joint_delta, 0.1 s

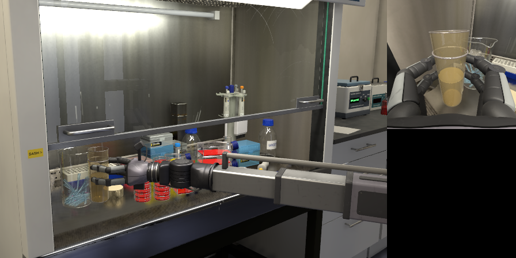R joints -28 147 155 89 -16 1, 921 534 942, 72 69 0, 69 -72 0, 48, tips 18 -33 146, 18 31 146, -18 31 146, -18 -32 146. Torso joints 613. Camera -147 1070 1296, 75 -63 -19, -64 -77 1

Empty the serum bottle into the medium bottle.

R500500500502500499486t500515496i500477494m500477494r500523494
